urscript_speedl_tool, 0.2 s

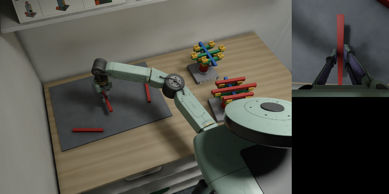R -210 1172 833, 0 100 1, -91 0 -42, 15. Base. Camera 1250, 1 81 58, 100 -1 0

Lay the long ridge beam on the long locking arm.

speedl(in_tool([0.004, -0.150, -0.163, -0.01, -0.04, 0.53]), a=5)
rq_move(255)
set_base([0.000, 0.000, 0.00])
